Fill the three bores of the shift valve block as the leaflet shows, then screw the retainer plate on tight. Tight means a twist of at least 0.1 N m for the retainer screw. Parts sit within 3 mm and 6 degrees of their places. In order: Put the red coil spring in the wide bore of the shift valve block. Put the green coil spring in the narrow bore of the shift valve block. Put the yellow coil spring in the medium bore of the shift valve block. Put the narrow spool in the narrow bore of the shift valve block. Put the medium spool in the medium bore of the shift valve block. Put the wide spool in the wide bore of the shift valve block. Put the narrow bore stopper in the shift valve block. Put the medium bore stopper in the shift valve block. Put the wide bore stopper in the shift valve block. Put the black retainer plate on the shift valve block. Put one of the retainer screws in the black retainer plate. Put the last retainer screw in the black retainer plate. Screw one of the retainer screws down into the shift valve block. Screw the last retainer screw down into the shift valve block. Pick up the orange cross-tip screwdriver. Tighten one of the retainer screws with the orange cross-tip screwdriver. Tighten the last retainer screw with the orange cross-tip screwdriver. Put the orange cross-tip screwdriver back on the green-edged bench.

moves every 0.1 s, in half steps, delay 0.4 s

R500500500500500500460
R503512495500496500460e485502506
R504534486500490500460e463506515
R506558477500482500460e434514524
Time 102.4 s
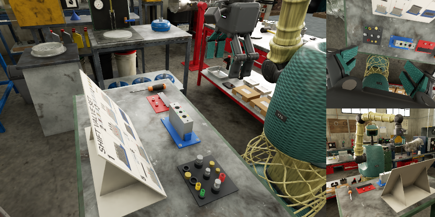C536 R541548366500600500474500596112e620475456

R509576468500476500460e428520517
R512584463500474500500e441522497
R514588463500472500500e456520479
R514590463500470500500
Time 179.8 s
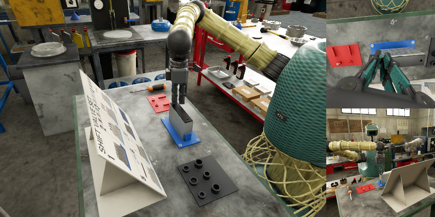C536 R517606415503600499482500402010e545542532

R490500493501608502500e519460486
R488500495501608502500e521458486
R487500498499608502500e522458483
R487500500499608502500e524456483
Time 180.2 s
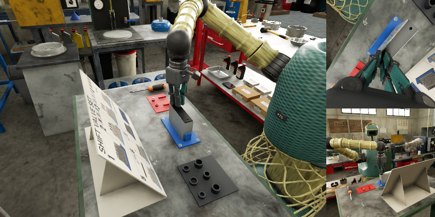C536 R516606412502600497416500445010e548534529

R488500501500610500500e527452479
R488500503500612500500e531450476
R490500507501614502500e533450476
R492500509501614502500e535448471
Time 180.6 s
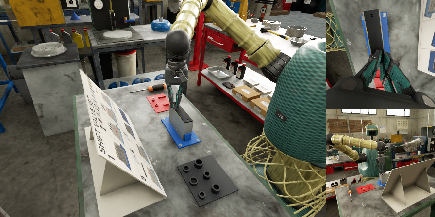C536 R513606412499600496403500523010e553525526

R495500510501614502500e539446468
R497500511500614500500e539444463
R501500512500614500500e543444460
R503498512502614501500e545444455
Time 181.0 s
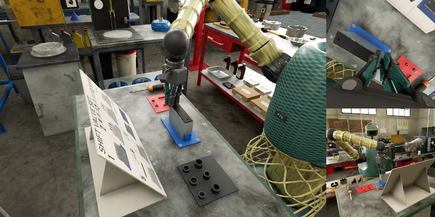C536 R511606414497600498453500588010e559515520

R507498510502614501500e547444449
R509498508500612500500e552442443
R510498507500612500500e554444436
R512498505502614499500e555448432
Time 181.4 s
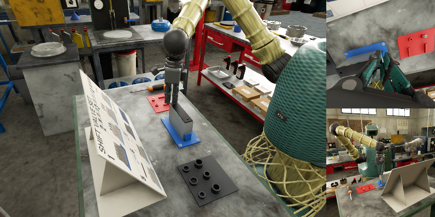C536 R511606416497600501536500593010e568503513

R515498502502614499500e555452425
R515498500500614500500e558456420
R515498495500614500500e556460415
R513498494502606499500e552468416
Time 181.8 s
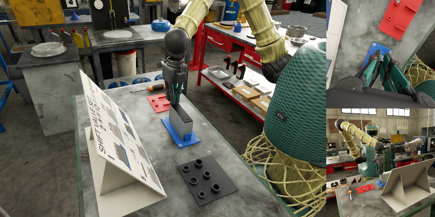C536 R513606418499600503594500535010e580491500

R508498493502566499500e534480444
Re513494480
R501498498500502500500
hold
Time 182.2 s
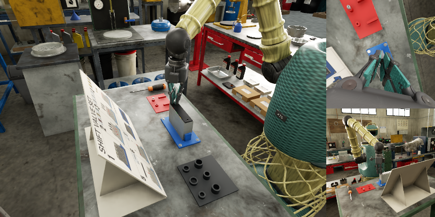C536 R516606418502600502589500454010e592483483

R501498498500500500513
hold
R500498500500498500500
R500500500
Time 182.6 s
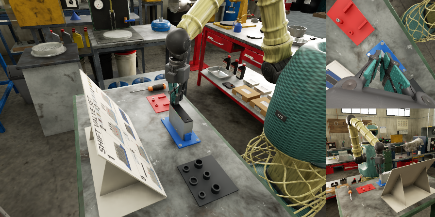C536 R516606418502600503583500444010e593482480

R500498500500498500500
R499488502500488500500e507496502
R495478506500476500500
R488480516500456500500
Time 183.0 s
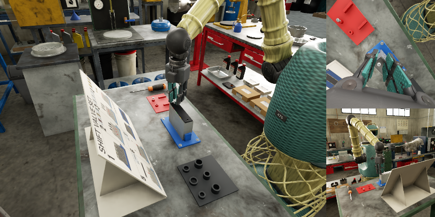C536 R516606418502600503583500445023e593482480

R481490527500436500500e468518568
R471502536500416500500e453532587
R466508541500404500500e445544597
R465512544500396500500e442552600
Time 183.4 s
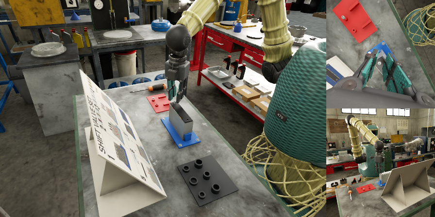C536 R515602419501600503592500461023e593482484

R465514544500394500500e444558600
R464516542500394500500e447564595
R464518542500392500500e451568589
R465520544500392500500e456570584
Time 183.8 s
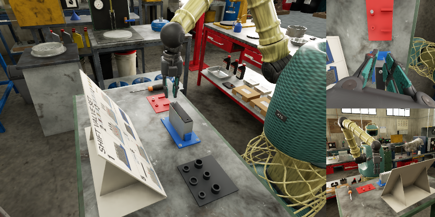C536 R508604428499600503596500529023e582491504

R467520543500392500500e461572580
R466522541500394500500e465572573
R468524539500396500500e467570564
R469526536500398500500e471568557
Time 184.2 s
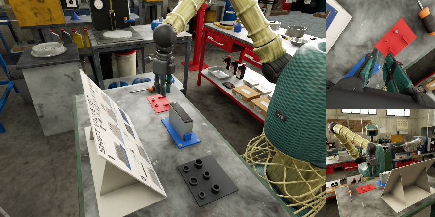C536 R500607437497600501545500589023e571505524

R471528536500400500500e475564549
R474530533500406500500e482546532
R478532525501414502500e485540525
R487530514501428502500
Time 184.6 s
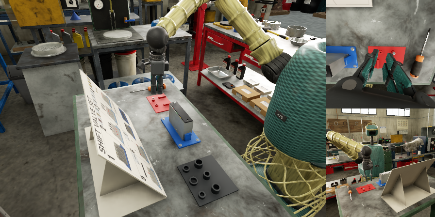C536 R493612446497600499469500595023e564521539

R494526508500444500500
R497514503500468500500
R500506500
hold
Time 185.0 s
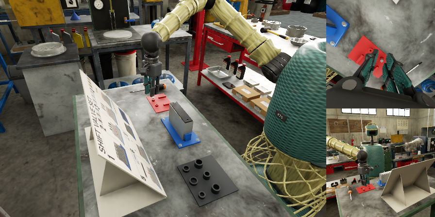C536 R488619452498600498418500558023e561531545

R502498499500500500500
hold
R500500500
R502510499
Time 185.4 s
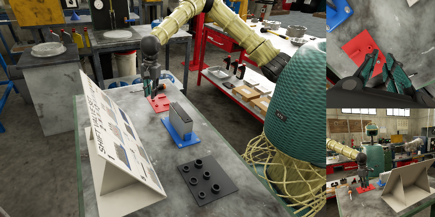C536 R488621452499600497411500546023e560532546

R502522499
R502528501
R502524499e492512502
R502514499
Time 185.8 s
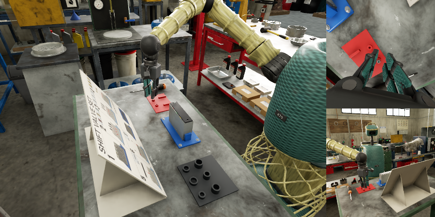C536 R488622453499600497411500545023e560533546

hold
hold
hold
hold
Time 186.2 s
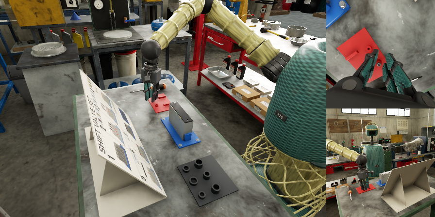C536 R488627453499600497411500545023e558535546

R499500498500500500485
hold
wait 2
R502498499
R502482499500494500500
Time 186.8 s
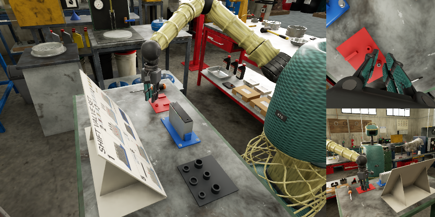C536 R488627453499600497411500545018e558535546

R501462498500488500500
R504450493500470500500
R510448485502448499500e503500503
R518446468500424500500e497504497
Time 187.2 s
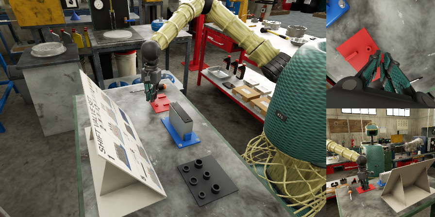C536 R488626453499600497410500544010e559534547

R530444452500408500500e490502488
R540448436500398500500e484500480
R546456428500392500500e479500471
R548464423499388498500e475502464
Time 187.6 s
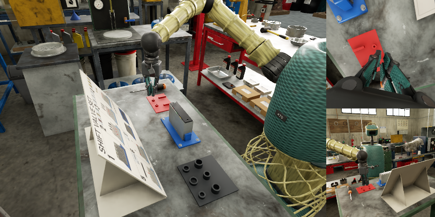C536 R490615449500600497400500508010e559534547

R550470421499388498500e471504458
R551474418499388498500e469502453
R551478418499390498500e468504449
R551482418499390498500e467506445
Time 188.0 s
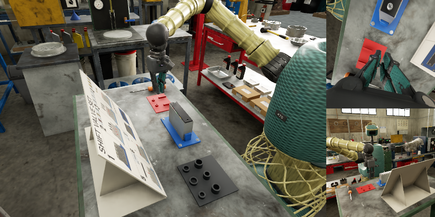C536 R499605435502600498425500434010e555534541

R551484418499388498500e467508443
R552486416499388498500e466510439
R553490418499390498500e467512437
R548498423499398498500e470514440
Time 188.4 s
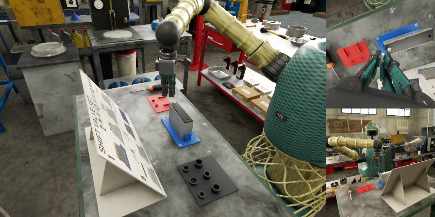C536 R510600417503600501498501400010e549534530

R541504434499410498500e472516446
R531514449498426499500e476518459
R521522467498444499500e480522475
R512518484500466500500
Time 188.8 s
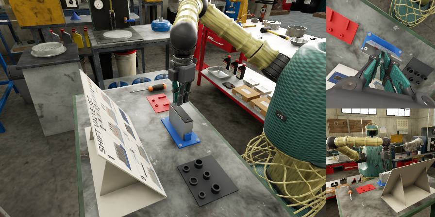C536 R521598400502600503571501430010e542536516

R503508495500488500500
hold
hold
hold
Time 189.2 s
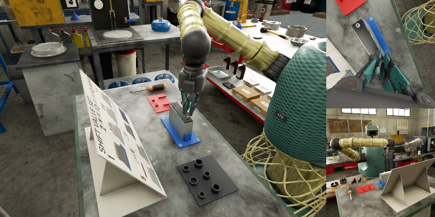C536 R526601392501600504594500466010e537540509

R500502500
R500506500
R499510498
R499510498
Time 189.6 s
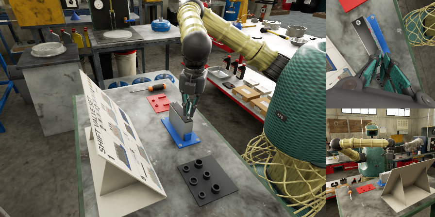C536 R526601392501600504594500467010e537540509

R500510500
R501510502
R501512502
R502512499
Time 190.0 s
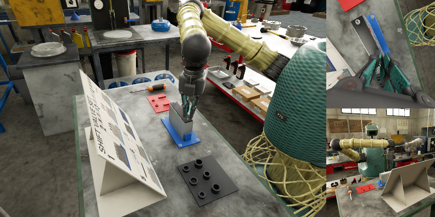C536 R526603391501600503594500467010e537540509

R502508499
hold
hold
hold
